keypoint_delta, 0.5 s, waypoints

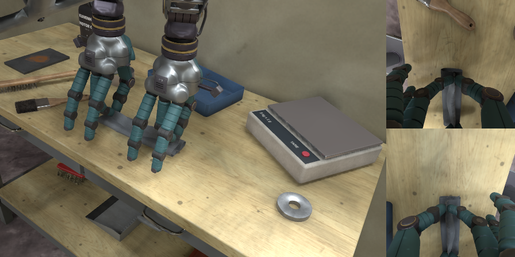R -4 555 760, -1 100 -1, -50 -2 -87, 0, tips 0 -28 230, 37 125 232, 0 0 231, -37 125 232. L -190 555 865, -2 100 -1, 50 2 86, 0, tips 0 26 230, 37 -125 232, 0 -1 231, -37 -124 232. Camera 604, 6 57 82, 100 -10 0

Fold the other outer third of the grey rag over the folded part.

R500500498521500537482501470t500494502i500539476m500533504r500538476 L499500498521501537482501469t500508503i500461474m500469503r500460475
